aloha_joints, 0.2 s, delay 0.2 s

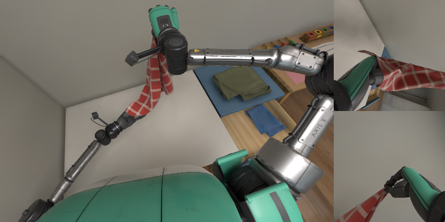R joints 143 51 -116 123 41 -69 88, 533 -155 1413, 73 -8 -68, 68 -6 73, 0, tips 15 43 124, 22 51 126, 8 51 125, -13 47 122, -28 49 109. L joints 33 43 -56 99 143 -18 38, 483 -18 1091, -3 -94 35, -78 24 58, 0, tips 15 -47 125, 22 -53 126, 5 -48 126, -12 -47 122, -28 -49 109. Torso joints 383. Base. Camera 45 -62 1714, 51 -8 -86, -30 -95 -9
[0.580, 0.745, -0.986, 1.722, 2.490, -0.314, 0.669, 0.00, 0.015, -0.047, 0.125, 0.022, -0.053, 0.126, 0.005, -0.048, 0.126, -0.012, -0.047, 0.122, -0.028, -0.049, 0.109, 2.497, 0.896, -2.016, 2.138, 0.713, -1.205, 1.542, 0.00, 0.015, 0.043, 0.124, 0.022, 0.051, 0.126, 0.008, 0.051, 0.125, -0.013, 0.047, 0.122, -0.028, 0.049, 0.109, 0.383, 0.000, 0.000, 0.000]

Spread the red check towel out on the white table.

[0.654, 0.784, -1.038, 1.735, 2.435, -0.282, 0.692, 0.00, 0.022, -0.088, 0.100, 0.018, -0.026, 0.113, 0.005, -0.035, 0.118, -0.013, -0.047, 0.122, -0.028, -0.049, 0.109, 2.497, 0.897, -2.017, 2.140, 0.712, -1.205, 1.542, 0.00, 0.021, 0.083, 0.100, 0.018, 0.025, 0.112, 0.005, 0.038, 0.118, -0.013, 0.047, 0.122, -0.028, 0.049, 0.109, 0.383, 0.000, 0.000, 0.000]
